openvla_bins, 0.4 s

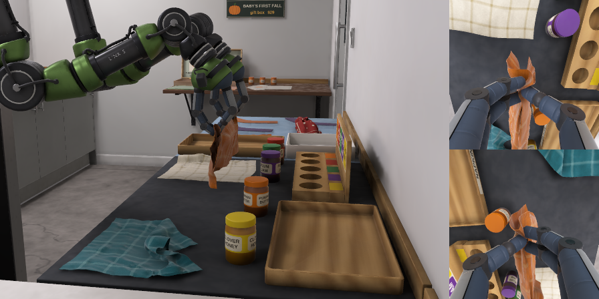R -19 -48 1139, 8 98 21, -98 4 18, 0, tips 0 -5 142, 12 6 145, -12 6 144. L 14 -90 1326, 8 98 19, 98 -5 -19, 0, tips 0 5 142, 12 -7 145, -12 -7 145. Base. Camera 399, 0 -98 -21

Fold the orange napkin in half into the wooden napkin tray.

202 127 121 123 132 114 0 128 128 128 128 128 128 128 128 128 202 126 121 126 132 112 0 128 128 128 128 128 128 128 128 128 128 128 128
